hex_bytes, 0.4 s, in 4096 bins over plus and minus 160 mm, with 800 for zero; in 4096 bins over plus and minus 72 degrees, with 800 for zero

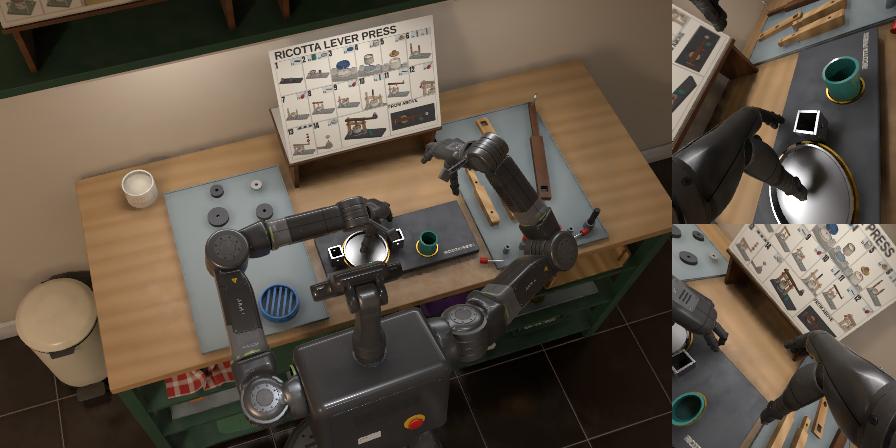R 275 1527 1059, 0 100 0, -57 0 82, 96, tips 15 -12 123, 21 106 124, 4 106 125, -13 107 122, -28 104 102. L 119 1668 976, -2 100 -6, -54 -6 -84, 96, tips 15 12 123, 24 -106 124, 6 -106 125, -10 -41 66, -22 -39 59. Base. Camera 1708, 1 86 51, 100 -1 0

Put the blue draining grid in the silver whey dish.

8008008008008008000008008008008008008008008008008008008008008008007FE820739800800800000800800800800800800800800800800800800800800800800800800
